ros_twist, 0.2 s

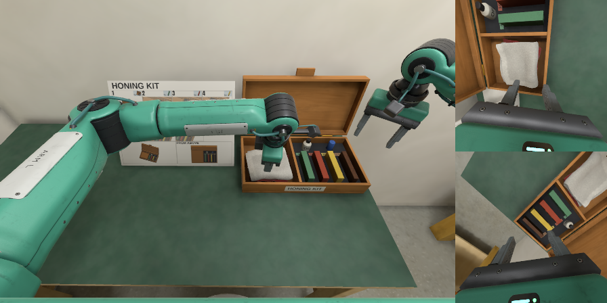R 542 -398 1029, 1 0 -100, 57 82 1, 70. L 533 -124 943, 21 -5 -98, -96 17 -22, 49. Base. Head 0 48. Camera 133 -4 1435, 66 0 -75, 0 -100 0

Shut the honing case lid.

right_twist: {linear: {x: 0.148, y: 0.122, z: 0.094}, angular: {x: -0.03, y: -0.17, z: 0.51}}
right_gripper: {position: 0.077}
left_twist: {linear: {x: -0.022, y: 0.120, z: 0.038}, angular: {x: -0.07, y: -0.10, z: -0.91}}
left_gripper: {position: 0.049}
cmd_vel: {linear: {x: 0.000, y: 0.000}, angular: {z: 0.00}}
head: {pan: 0.00, tilt: 0.00}
